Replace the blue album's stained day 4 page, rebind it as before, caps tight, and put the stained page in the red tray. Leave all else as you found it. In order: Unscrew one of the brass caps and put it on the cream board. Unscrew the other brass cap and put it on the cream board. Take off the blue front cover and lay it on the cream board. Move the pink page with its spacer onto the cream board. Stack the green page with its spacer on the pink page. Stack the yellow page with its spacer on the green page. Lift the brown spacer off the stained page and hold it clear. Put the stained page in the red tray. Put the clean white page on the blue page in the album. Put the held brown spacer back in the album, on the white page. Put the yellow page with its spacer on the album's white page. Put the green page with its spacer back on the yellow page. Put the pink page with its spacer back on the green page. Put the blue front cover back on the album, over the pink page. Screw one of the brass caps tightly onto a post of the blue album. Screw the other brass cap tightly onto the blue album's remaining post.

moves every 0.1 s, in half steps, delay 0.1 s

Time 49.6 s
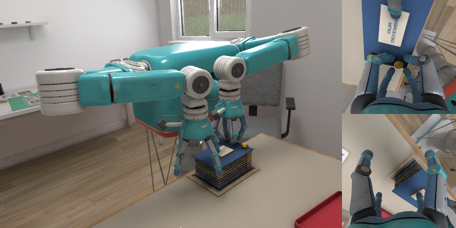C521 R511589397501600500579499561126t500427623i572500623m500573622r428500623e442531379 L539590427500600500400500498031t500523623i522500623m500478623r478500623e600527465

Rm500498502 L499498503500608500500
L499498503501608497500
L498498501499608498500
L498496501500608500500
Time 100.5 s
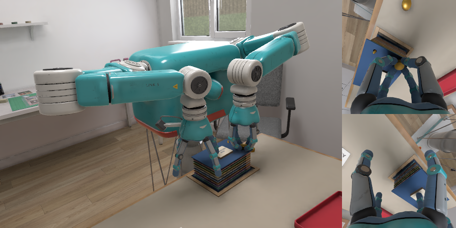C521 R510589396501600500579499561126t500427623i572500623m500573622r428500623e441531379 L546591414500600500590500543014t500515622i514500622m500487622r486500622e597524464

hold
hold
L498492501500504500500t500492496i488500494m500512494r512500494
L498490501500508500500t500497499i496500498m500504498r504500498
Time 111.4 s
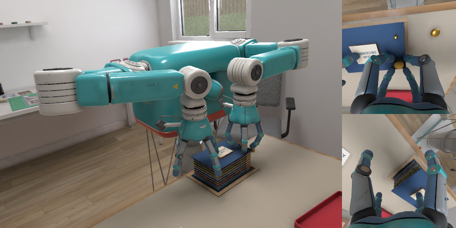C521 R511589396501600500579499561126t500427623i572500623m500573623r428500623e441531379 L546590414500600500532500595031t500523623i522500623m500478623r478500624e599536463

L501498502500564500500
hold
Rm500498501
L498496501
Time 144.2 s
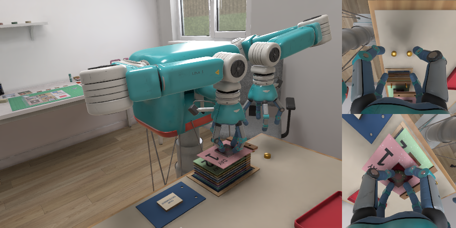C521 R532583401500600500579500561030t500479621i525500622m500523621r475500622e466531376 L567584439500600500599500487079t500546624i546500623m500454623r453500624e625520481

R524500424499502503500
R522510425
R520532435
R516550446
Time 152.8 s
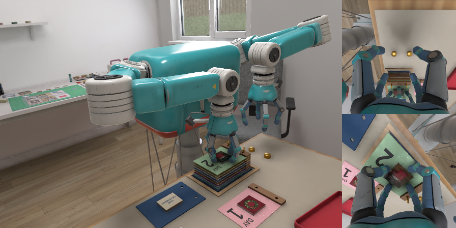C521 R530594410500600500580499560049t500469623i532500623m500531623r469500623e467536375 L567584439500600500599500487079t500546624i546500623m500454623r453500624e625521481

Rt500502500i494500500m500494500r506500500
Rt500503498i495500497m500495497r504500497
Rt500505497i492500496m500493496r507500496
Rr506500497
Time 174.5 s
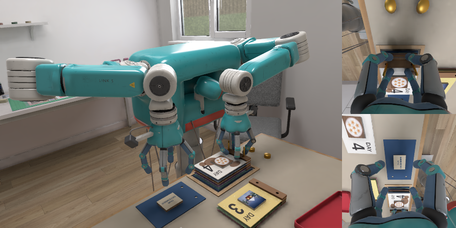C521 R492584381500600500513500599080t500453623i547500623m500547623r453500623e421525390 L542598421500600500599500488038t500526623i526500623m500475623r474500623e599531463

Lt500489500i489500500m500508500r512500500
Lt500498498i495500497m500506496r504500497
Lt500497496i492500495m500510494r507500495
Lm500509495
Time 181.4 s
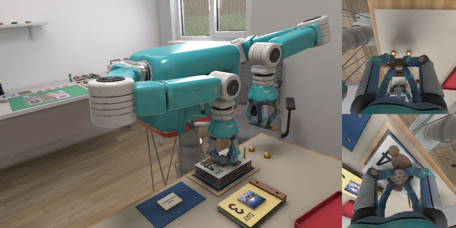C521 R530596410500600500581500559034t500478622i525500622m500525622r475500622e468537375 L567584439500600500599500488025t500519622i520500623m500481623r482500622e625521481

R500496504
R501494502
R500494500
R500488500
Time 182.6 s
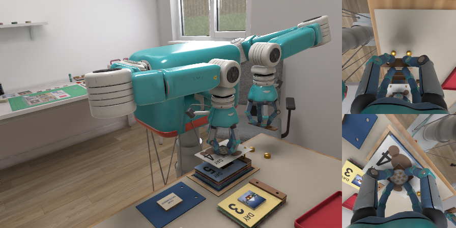C521 R530588410500600500581500559034t500478622i525500622m500525622r475500622e467532376 L567584439500600500599500488025t500519622i520500623m500481623r482500622e625521481

hold
R499492503
R499484503
R498480501
R498480501
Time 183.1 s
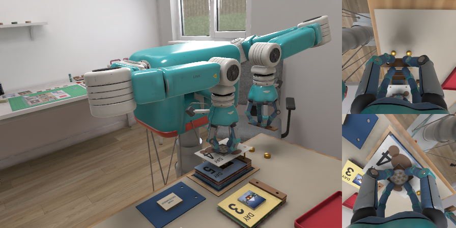C521 R530587410500600500581500559034t500478622i525500622m500525622r475500622e468532376 L567584439500600500599500488025t500519622i520500623m500481623r482500622e625521481

hold
hold
hold
R509492491
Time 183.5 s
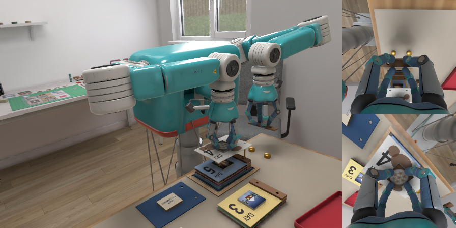C521 R530585410500600500581500559034t500478622i525500622m500525622r475500622e467531376 L567584439500600500599500488025t500519622i520500623m500481623r482500622e625521481

R524488475
R543490455497502499500
R559496438496504497500e530498503
R570500429496506495500
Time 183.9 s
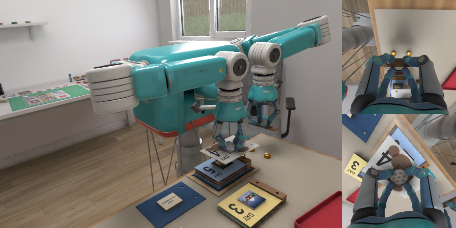C521 R535583404501600499581500558034t500478622i525500622m500525622r475500622e470531376 L567584439500600500599500488025t500519622i520500623m500481623r482500622e625521481

R572502428496506495500
R572506428497506495500
R573512425497506495500
R569516427496504497500
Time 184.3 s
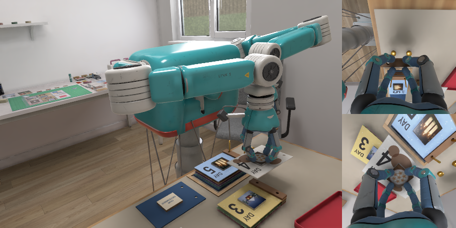C521 R551584387504600497584498555034t500478622i525500622m500525622r475500622e479532377 L567584439500600500599500488025t500519622i520500623m500481623r482500622e625521481

R571518426496504495500
R572518428496506495500
R570518429496506495500
R565514436497504495500
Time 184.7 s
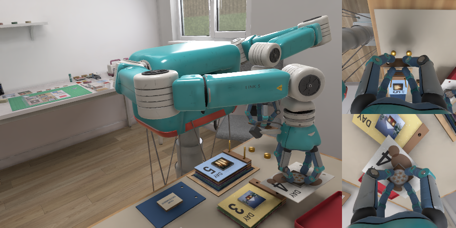C521 R567588370506600495586497551034t500478622i525500622m500525622r475500622e493537381 L567584439500600500599500488025t500519622i520500623m500481623r482500622e625521481

R558514441497504495500
R548510453
R535506468496502497500
R520502482
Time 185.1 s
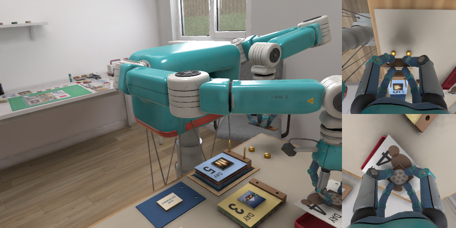C521 R580592356509599493587496549034t500478622i525500622m500525622r475500622e510540390 L567584439500600500599500488025t500519622i520500623m500481623r482500622e625521481

R505500493499502498500
hold
hold
R500500500
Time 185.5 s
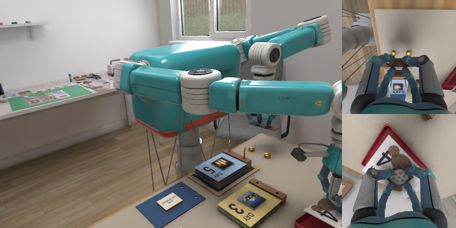C521 R583592353510599492587495548034t500478622i525500622m500525622r475500622e515541394 L567584439500600500599500488025t500519622i520500623m500481623r482500622e625521481

R499510498
R496524497
R497534495
R500536496
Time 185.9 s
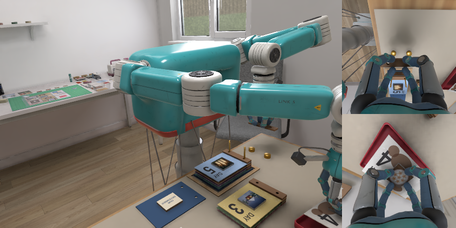C521 R583595353510599492587495548034t500478622i525500622m500525622r475500622e516543394 L567584439500600500599500488025t500519622i520500623m500481623r482500622e625521481

R502526499497500499500
R501516502
hold
hold
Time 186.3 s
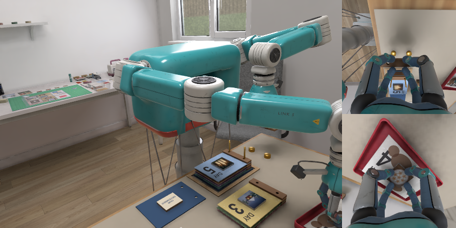C521 R583602352510599491588496548034t500478622i525500622m500525622r475500622e517546396 L567584439500600500599500488025t500519622i520500623m500481623r482500622e625521481

R498496501
hold
hold
hold
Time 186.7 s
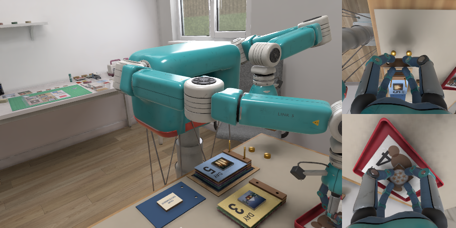C521 R583602352510599491587496548034t500478622i525500622m500525622r475500622e517546396 L567584439500600500599500488025t500519622i520500623m500481623r482500622e625521481

R499498503t500504499i492500497m500492497r507500497
Rt500497500i499500499m500499499r501500499
R498494501t500490502i507500501m500507501r493500501
R498488501t500488501i510500501m500510501r490500501
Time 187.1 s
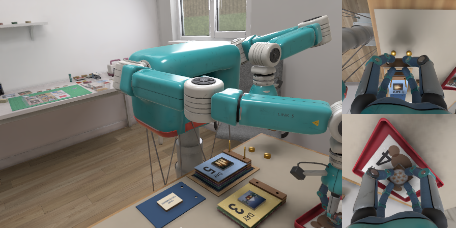C521 R583602352510599491588496548037t500474622i526500622m500525622r474500622e517546395 L567584439500600500599500488025t500519622i520500623m500481623r482500622e625521481

R494478501502506499500i510500501m500510501
R484470499502516499500
R457472494504540498500i502500500e439480452
R429480490507566497500m500501500e409480435
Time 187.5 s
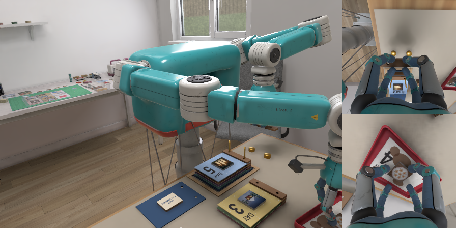C521 R581598352510599491592494540055t500466623i535500623m500534623r466500623e514545393 L567584439500600500599500488025t500519622i520500623m500481623r482500622e625521481

R408488489510582497500
R401494488510592497500
R398496487510598497500
R396496487510598497500e403488469
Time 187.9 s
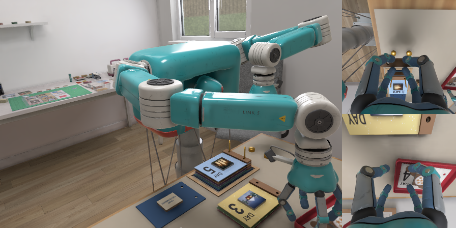C521 R560597349507599493597491477056t500465623i535500623m500535623r465500623e492541380 L567584439500600500599500488025t500519622i520500623m500481623r482500622e625521481

R396496487508598498500
R396496487508598498500
R399496488508598498500
R398498487506598499500
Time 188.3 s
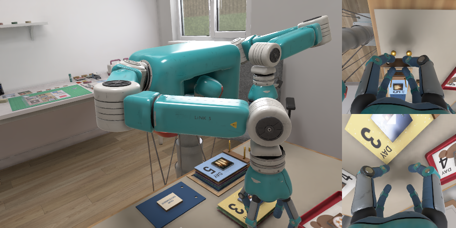C521 R534596347505600496547494412056t500465623i535500623m500535623r465500623e465539375 L567584439500600500599500488025t500519622i520500623m500481623r482500622e625521481

R398500487505598502500
R396500487505598502500e418484508 Le500502500
R396500487504598500500e420480514
R396500487504598500500
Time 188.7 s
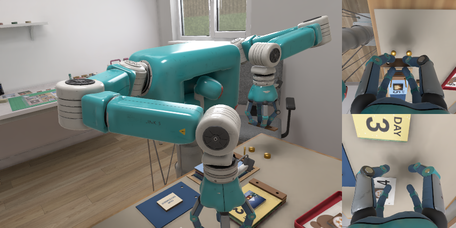C521 R515597345503600497484498401056t500465623i535500623m500535623r465500623e451537376 L567584439500600500599500488025t500519622i520500623m500481623r482500622e625521481

R401500488504594503500
R411500489504586503500
R434500492503564501500
R458498496501540502500
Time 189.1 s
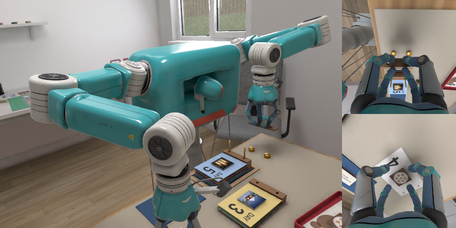C521 R493598342501600500423500436056t500465623i535500623m500535623r465500623e434534381 L567584439500600500599500488025t500519622i520500623m500481623r482500622e625521481

R479498499501520502500
R494498501
hold
hold
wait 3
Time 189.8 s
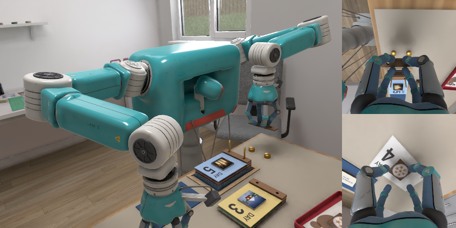C521 R490598342500600500418500443056t500465623i535500623m500535623r465500623e432534382 L567584439500600500599500488025t500519622i520500623m500481623r482500622e625521481

R499506498500498500500
R498514496500496500500
R496526497
R497534499
R500528500
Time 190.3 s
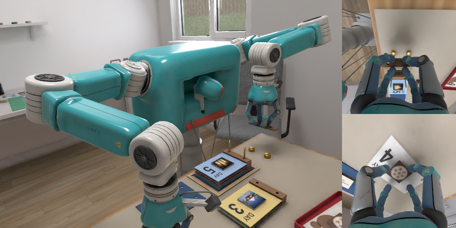C521 R490602341500600500419500441056t500465623i535500623m500535623r465500623e433535382 L567584439500600500599500488025t500519622i520500623m500481623r482500622e625521481

R499518503
hold
hold
hold
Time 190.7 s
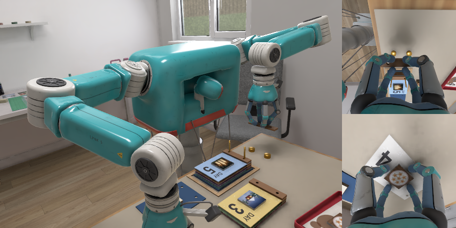C521 R490606341500600500419500441056t500465623i535500623m500535623r465500623e433537381 L567584439500600500599500488025t500519622i520500623m500481623r482500622e625521481

R499498503t500504500i497500500m500496500r504500500
R499494503t500511500i489500500m500488500r512500500
Rt500511500
R498494501t500511500i489500500m500488500r512500500
Rt500501499i498500499m500497499r502500499
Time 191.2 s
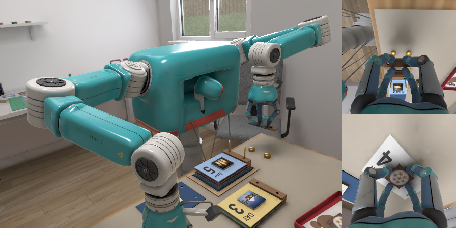C521 R490605341500600500419500441043t500473623i529500623m500529624r472500624e433537381 L567584439500600500599500488025t500519622i520500623m500481623r482500622e625521481

Rt500504497i493500497m500491496r507500496
Rt500505497r508500496
Rr507500497
Rm500493497
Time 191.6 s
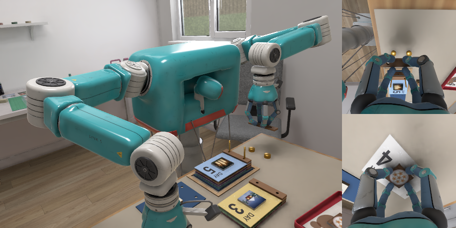C521 R490605341500600500419500441040t500473623i527500623m500527623r474500623e433537381 L567584439500600500599500488025t500519622i520500623m500481623r482500622e625521481

R500498500i494500498m500494498r505500498
R500492500i494500498m500493498r507500498
R501486502t500503499i492500497m500492497r508500497
R499480503m500492497
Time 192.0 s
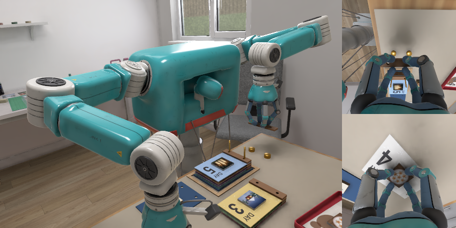C521 R490605341500600500419500441034t500477622i525500622m500524622r476500622e433537381 L567584439500600500599500488025t500519622i520500623m500481623r482500622e625521481

R498478501
R498484501
hold
hold
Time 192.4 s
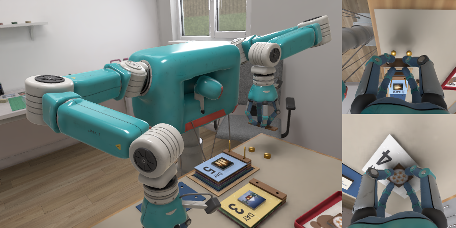C521 R490601341500600500419500441034t500477622i525500622m500524622r476500622e433535382 L567584439500600500599500488025t500519622i520500623m500481623r482500622e625521481

R505492511500488500500e499488503
R511486523500470500500e497486504
R523480542500444500500
R530478559500422500500
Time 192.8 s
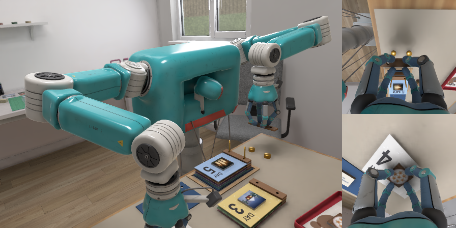C521 R491600343500600500426500433034t500477622i525500622m500524622r476500622e433534382 L567584439500600500599500488025t500519622i520500623m500481623r482500622e625521481

R536478567500410500500
R538478570500404500500
R540478574500402500500
R540478574502402499500
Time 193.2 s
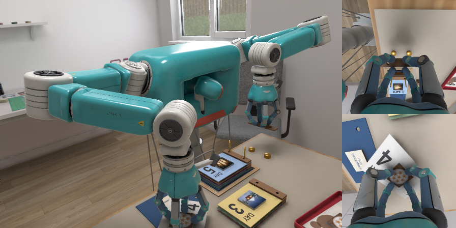C521 R499596357500600499482499402034t500477622i525500622m500524622r476500622e433533382 L567584439500600500599500488025t500519622i520500623m500481623r482500622e625521481

R539478572502402499500e525492492
R539478572500402500500
R540478574500402500500
R540478574501402502500
